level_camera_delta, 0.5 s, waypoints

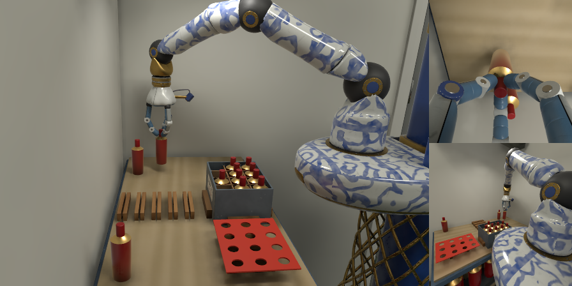R -158 335 1142, 0 100 0, -38 0 -92, 11, tips 0 -13 146, 12 7 146, -12 7 147. Base. Camera 485, 1 31 95, 100 -4 0

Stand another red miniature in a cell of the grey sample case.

R575440427500500500489t500512493i484491491m516490490
